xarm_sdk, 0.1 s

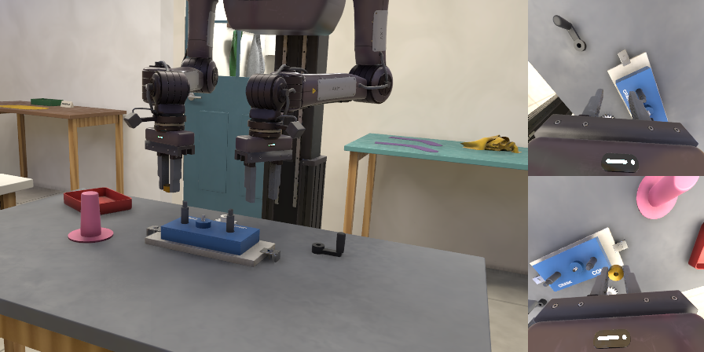R 405 -79 113, 0 0 -100, -24 -97 0, 26. L 369 127 117, 0 0 -100, 89 -46 0, 46. Base. Camera 1228 546 362, -88 -43 -21, -44 89 5
right.set_servo_cartesian([405.2, -79.3, 112.8, -179.8, 0.1, -14.1])
right.set_gripper_position(204)
left.set_servo_cartesian([369.2, 127.1, 116.6, -180.0, 0.0, 62.5])
left.set_gripper_position(359)
base.move(0.0, 0.0, 0.0)

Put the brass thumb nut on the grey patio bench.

right.set_servo_cartesian([398.1, -127.0, 97.5, -179.8, 0.2, -21.2])
right.set_gripper_position(0)
left.set_servo_cartesian([388.8, 81.8, 122.1, -180.0, 0.2, 58.0])
